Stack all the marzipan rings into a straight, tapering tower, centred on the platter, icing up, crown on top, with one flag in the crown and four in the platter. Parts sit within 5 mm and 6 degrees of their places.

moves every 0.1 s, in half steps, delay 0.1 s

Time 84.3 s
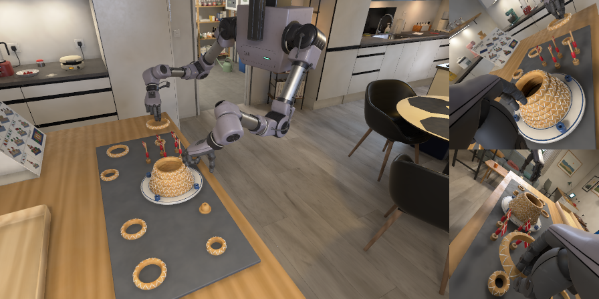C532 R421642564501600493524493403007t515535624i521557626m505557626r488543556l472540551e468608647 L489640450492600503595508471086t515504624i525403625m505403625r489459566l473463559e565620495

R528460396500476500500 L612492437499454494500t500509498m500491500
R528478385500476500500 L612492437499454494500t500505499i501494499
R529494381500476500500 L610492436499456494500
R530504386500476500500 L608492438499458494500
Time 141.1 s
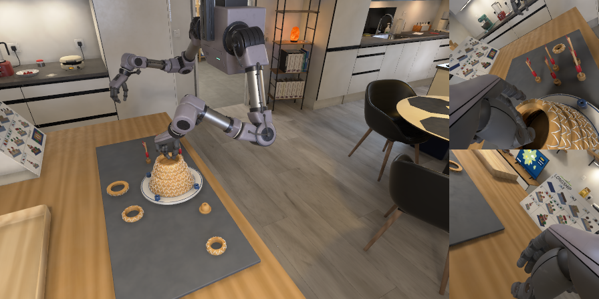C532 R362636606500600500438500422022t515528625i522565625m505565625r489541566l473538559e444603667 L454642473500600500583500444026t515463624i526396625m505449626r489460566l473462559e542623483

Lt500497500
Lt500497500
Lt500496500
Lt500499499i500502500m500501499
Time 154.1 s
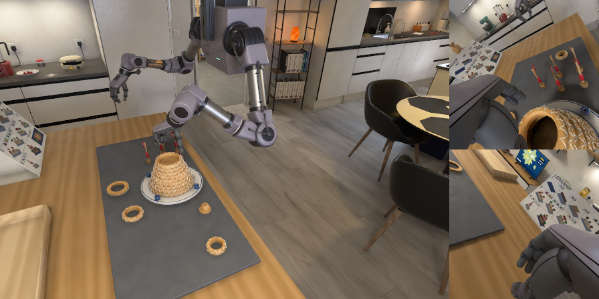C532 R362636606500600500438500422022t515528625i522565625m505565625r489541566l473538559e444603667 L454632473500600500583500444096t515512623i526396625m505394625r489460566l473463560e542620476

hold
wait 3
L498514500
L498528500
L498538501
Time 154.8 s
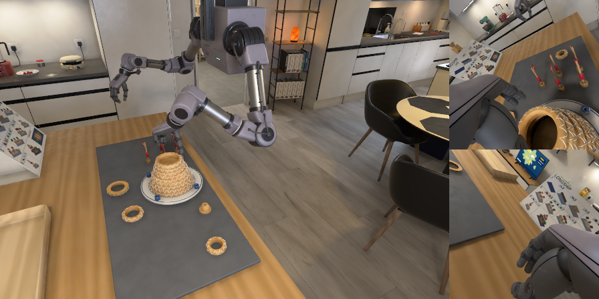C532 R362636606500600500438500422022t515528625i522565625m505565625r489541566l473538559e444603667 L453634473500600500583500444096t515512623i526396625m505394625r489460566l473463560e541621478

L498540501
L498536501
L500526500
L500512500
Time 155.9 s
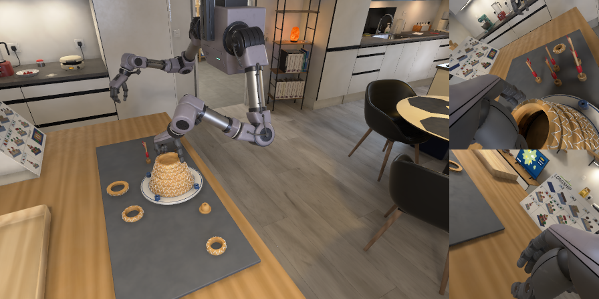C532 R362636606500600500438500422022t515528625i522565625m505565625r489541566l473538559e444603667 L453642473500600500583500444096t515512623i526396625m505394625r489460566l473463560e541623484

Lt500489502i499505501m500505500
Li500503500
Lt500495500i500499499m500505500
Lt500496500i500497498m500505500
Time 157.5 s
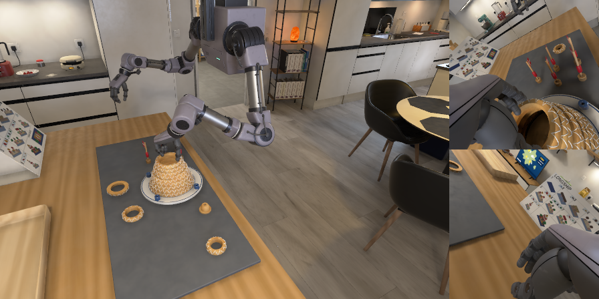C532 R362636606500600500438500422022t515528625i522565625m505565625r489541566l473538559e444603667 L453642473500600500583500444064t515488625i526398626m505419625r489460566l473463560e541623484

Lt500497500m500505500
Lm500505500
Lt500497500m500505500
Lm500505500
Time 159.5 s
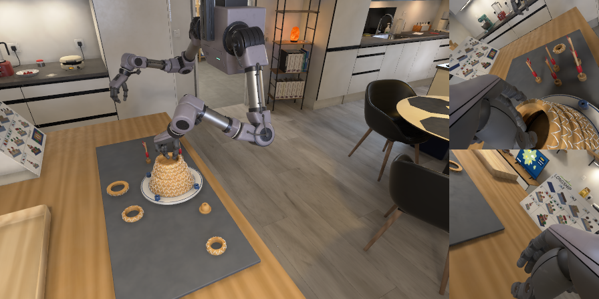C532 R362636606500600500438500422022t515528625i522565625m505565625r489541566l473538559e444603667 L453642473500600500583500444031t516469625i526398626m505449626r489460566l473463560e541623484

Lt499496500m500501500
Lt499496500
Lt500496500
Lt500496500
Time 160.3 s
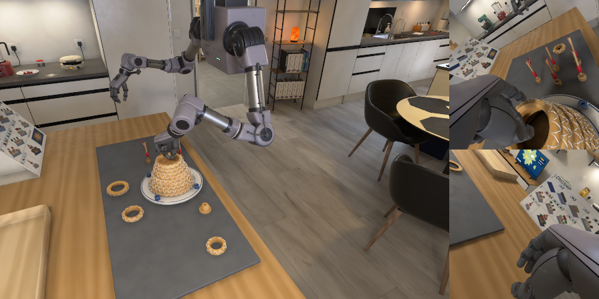C532 R362636606500600500438500422022t515528625i522565625m505565625r489541566l473538559e444603667 L453642473500600500583500444021t515460625i526398626m505450626r489460566l473463560e541623484

Lt501494497i500503501m500503498r500500498l500499499
Lt500498500i500500499m500500499r500501500l500499500
Li500499499
Li500499499r500500501l500500501
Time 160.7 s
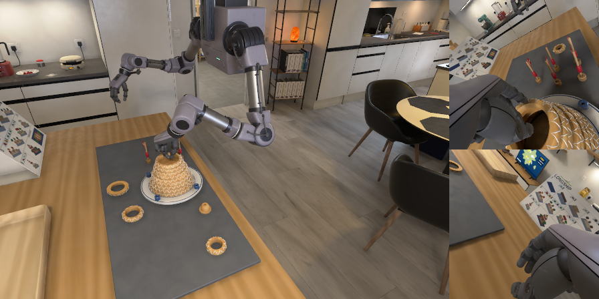C532 R362636606500600500438500422022t515528625i522565625m505565625r489541566l473538559e444603667 L453642473500600500583500444017t515458625i525403627m505449625r489460566l473462559e541623484

Li500498498m500501500
Li500496498m500501500
hold
Lt500498498i501493498m500502499l500500499
Lt501493497i501495499m500504498r500500498l500500498
Lt501489496i500498500m500506497r500500497l500500497
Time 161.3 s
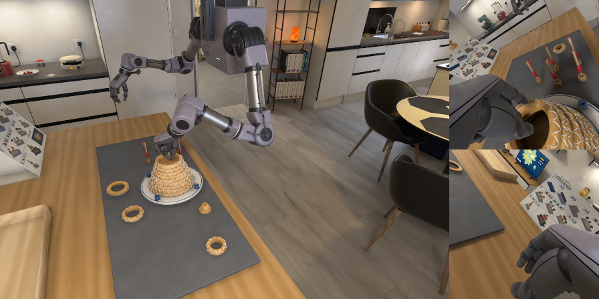C532 R362636606500600500438500422022t515528625i522565625m505565625r489541566l473538559e444603667 L453642473500600500583500444015t516456624i525402627m505449625r489460566l473462559e541623484

Lt500495498i500498499m500504498r500500497
Lt499500500i500497499m500502499r500500497l500500498
Lt499501500r500500497l500500498
Ll500500498
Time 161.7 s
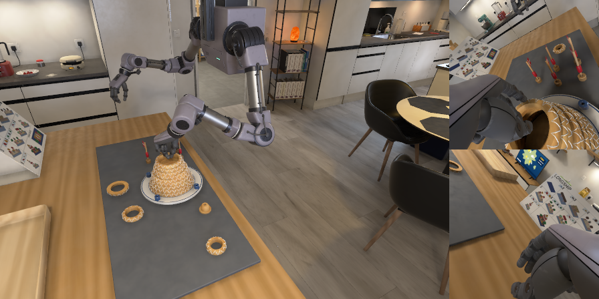C532 R362636606500600500438500422022t515528625i522565625m505565625r489541566l473538559e444603667 L453642473500600500583500444016t516455624i525399626m505450625r489460562l473462556e541623484

Lr500499498l500499499
Lt499502501m500498500r500499500
Lt499522504i500498499m500478504r500500502l500500502
Lt499546502i500497499m500455503r500501505l500501504
Lt500551498i500496499m500456500r500501505l500501504
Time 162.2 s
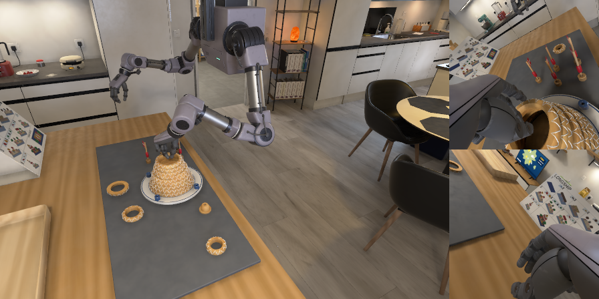C532 R362636606500600500438500422022t515528625i522565625m505565625r489541566l473538559e444603667 L453642473500600500583500444037t515468627i526398625m505435628r489459562l473462556e541623484

hold
Lm500485496
Lm500492498
hold
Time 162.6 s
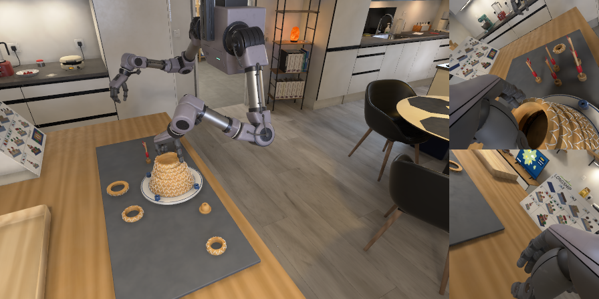C532 R362636606500600500438500422022t515528625i522565625m505565625r489541566l473538559e444603667 L453642473500600500583500444096t515511623i526394624m505396626r489460566l473462559e541623484

hold
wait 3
L500496500
L500486500
L500472500
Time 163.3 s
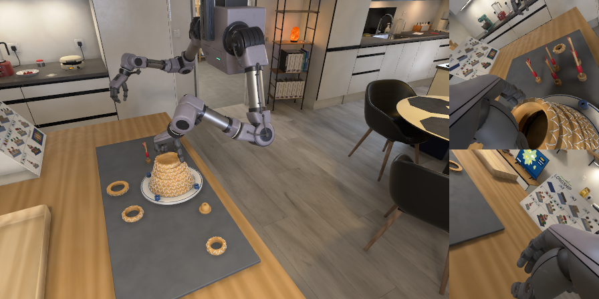C532 R362636606500600500438500422022t515528625i522565625m505565625r489541566l473538559e444603667 L453641473500600500583500444096t515512623i526394624m505394625r489460566l473462559e541623484

L500460498
L500456500
L500464500
L500478502
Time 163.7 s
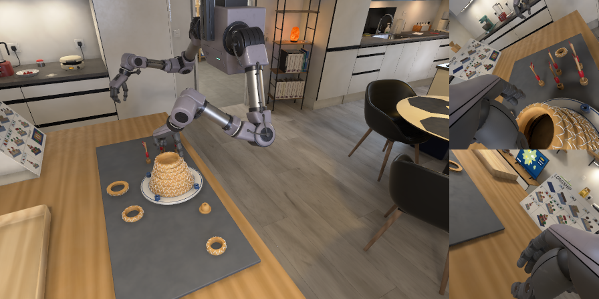C532 R362636606500600500438500422022t515528625i522565625m505565625r489541566l473538559e444603667 L453633473500600500583500444096t515512623i526394624m505394625r489460566l473462559e541621478

L500490500
hold
hold
hold
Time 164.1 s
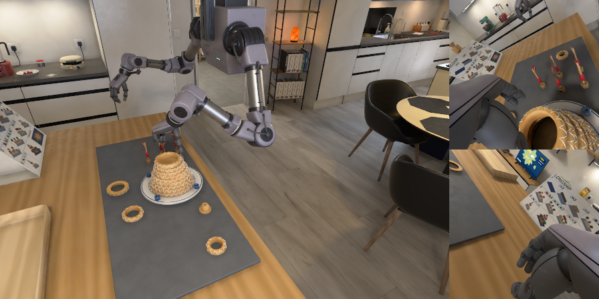C532 R362636606500600500438500422022t515528625i522565625m505565625r489541566l473538559e444603667 L453631473500600500583500444096t515512623i526394624m505394625r489460566l473462559e540620477

L498514500
L496528501
L497540503
L498542501
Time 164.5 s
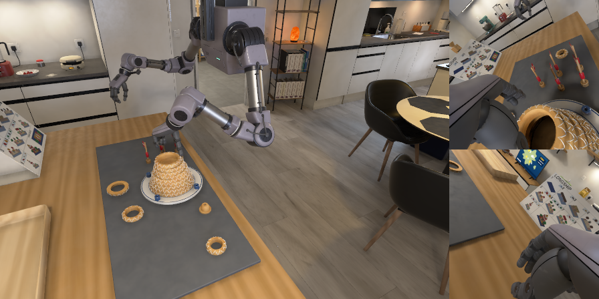C532 R362636606500600500438500422022t515528625i522565625m505565625r489541566l473538559e444603667 L452636473500600500583500444096t515512623i526394624m505394625r489460566l473462559e540622481

L500534500
L500524502
L500514500
hold
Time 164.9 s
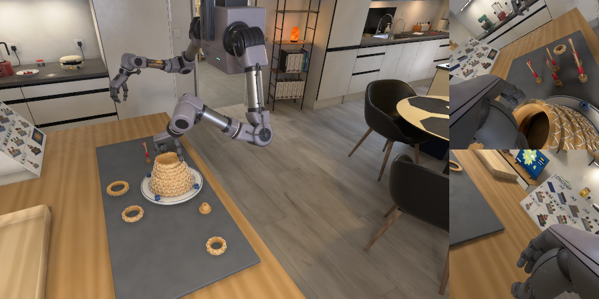C532 R362636606500600500438500422022t515528625i522565625m505565625r489541566l473538559e444603667 L452642474500600500583500444096t515512623i526394624m505394625r489460566l473462559e540624485

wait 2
Lt500495501i500502501m500502500
Lt500491501i500505501m500505500
hold
Lt500494500i500505500m500505500
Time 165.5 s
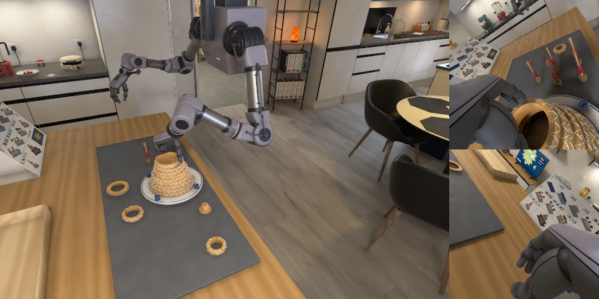C532 R362636606500600500438500422022t515528625i522565625m505565625r489541566l473538559e444603667 L452642473500600500583500444090t515504624i525399625m505398625r489460566l473462559e540624485

Lt500495500i500505500m500505500
Lt500494500i500505500m500505500
Lt500494500i500505500m500505500
Lt500494500i500505500m500505500
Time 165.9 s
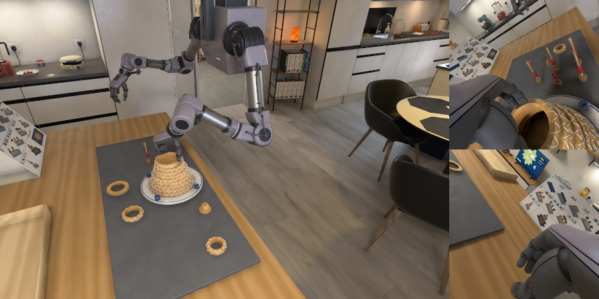C532 R362636606500600500438500422022t515528625i522565625m505565625r489541566l473538559e444603667 L452642473500600500583500444077t515497624i525406625m505404625r489460566l473462559e540624485

Lt500494500i500505500m500505500
Lt500495500i500505500m500505500
Lt500495500i500505500m500505500
Lt500496500i500505500m500505500
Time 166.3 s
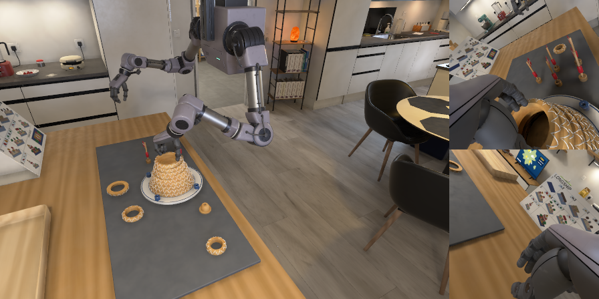C532 R362636606500600500438500422022t515528625i522565625m505565625r489541566l473538559e444603667 L452642473500600500583500444064t515490624i524412625m505411625r489460566l473462559e540624485

Lt500496500i500505500m500505500
Lt500496500i500505500m500505500
Lt500496500i500505500m500505500
Li500505500m500505500
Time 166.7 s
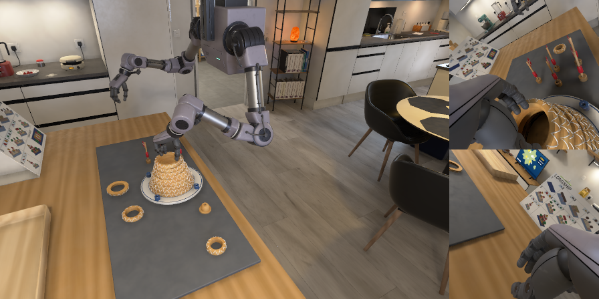C532 R362636606500600500438500422022t515528625i522565625m505565625r489541566l473538559e444603667 L452642473500600500583500444052t515485624i524419625m505417625r489460566l473462559e540624485

Lt500497500i500505500m500505500
Lt500497500i500505500m500505500
Lt500497500i500505500m500505500
Lt499497500i500505500m500505500
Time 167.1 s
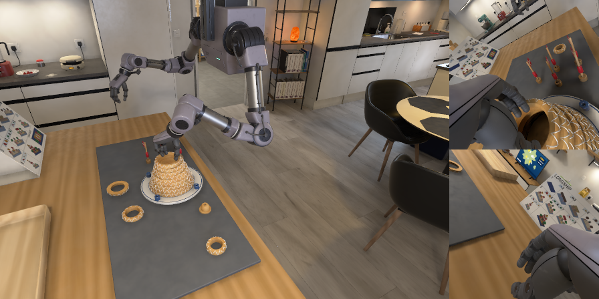C532 R362636606500600500438500422022t515528625i522565625m505565625r489541566l473538559e444603667 L452642473500600500583500444043t516482624i523425625m505424625r489460566l473462559e540624485

Lt499496500i500505500m500505500
Lt500496500i500505500m500505500
Lt500496500i500505500m500505500
Lt500496500i500505500m500505500
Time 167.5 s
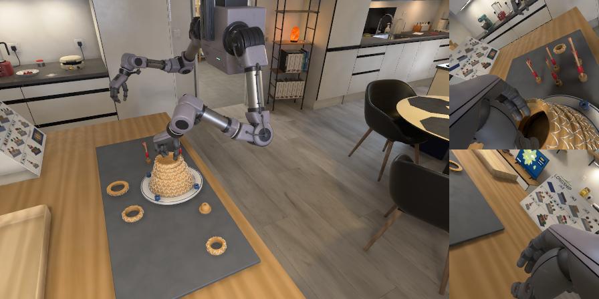C532 R362636606500600500438500422022t515528625i522565625m505565625r489541566l473538559e444603667 L452642473500600500583500444032t515477624i522432625m505430625r489460566l473462559e540624485

Lt500496500i500505500m500505500
Lt500496500i500505500m500505500
Lt500496500i500505500m500505500
Lt500495500i500505500m500505500
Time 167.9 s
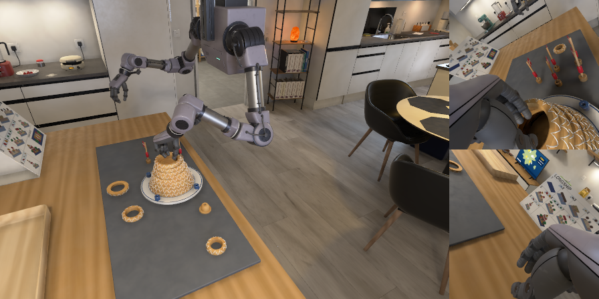C532 R362636606500600500438500422022t515528625i522565625m505565625r489541566l473538559e444603667 L452642473500600500583500444020t515473624i522438625m505437626r489460566l473462559e540624485

Lt500495500i499505500m500505500
Lt500495500i499506500m500506500
Lt500495500i499506500m500506500
Lt500495500i499506500m500506500
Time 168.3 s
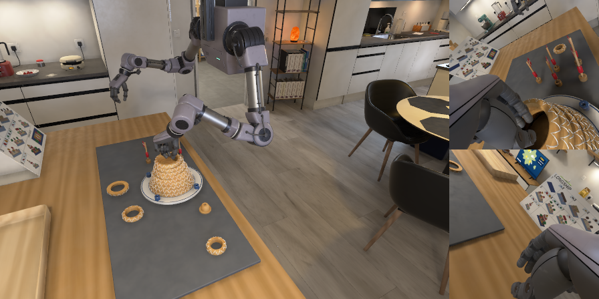C532 R362636606500600500438500422022t515528625i522565625m505565625r489541566l473538559e444603667 L452642473500600500583500444007t515466624i521445626m505444626r489460566l473462559e540624485

Lt500495500i500505500m500506500
Lt500495500
Lt500495500
Lt500495500
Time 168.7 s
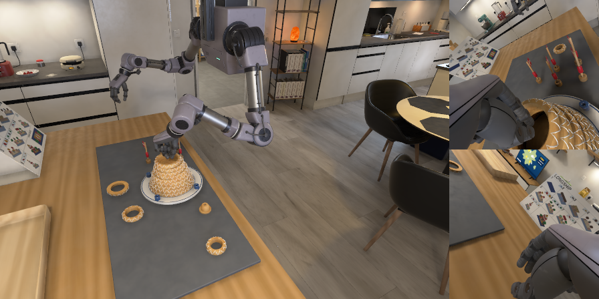C532 R362636606500600500438500422022t515528625i522565625m505565625r489541566l473538559e444603667 L452642473500600500583500444000t515461625i521449626m505450626r489460566l473462559e540624485

Lt500496499i500503499m500502499
Lt501494498i500504498m500503498r500500498l500500499
Lt500498499i500502499m500501499
Lt501497499i500502499m500501499l500500498
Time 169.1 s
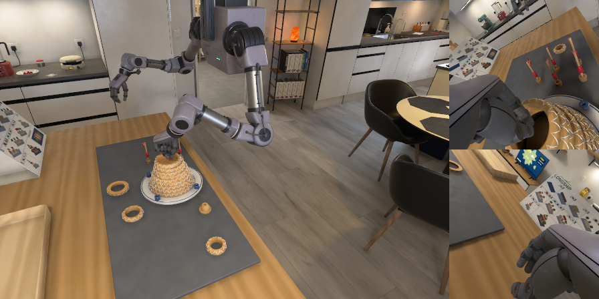C532 R362636606500600500438500422022t515528625i522565625m505565625r489541566l473538559e444603667 L452642473500600500583500444000t515459625i521449626m505450625r489460564l473462559e540624485

Lt501496498i500503499r500499498
Lr500499498l500500498
L500494500r500499498l500499498
L500484500r500500498
L500470500
